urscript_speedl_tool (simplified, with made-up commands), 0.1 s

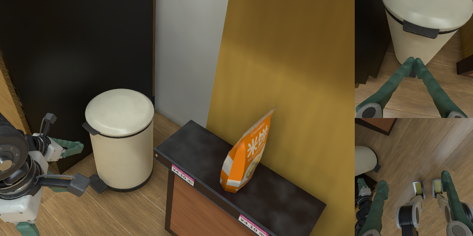R -195 549 282, 9 99 11, 8 10 -99, 124. L -293 833 701, 45 67 59, 80 -1 -60, 0. Camera 1142, 4 69 72, 100 -6 0

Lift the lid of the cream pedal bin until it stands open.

right: speedl(in_tool([0.000, 0.000, 0.000, 0.00, 0.00, 0.00]), a=5)
right: rq_move(0)
left: speedl(in_tool([0.033, -0.003, 0.026, 0.00, 0.00, 0.00]), a=5)
left: rq_move(255)
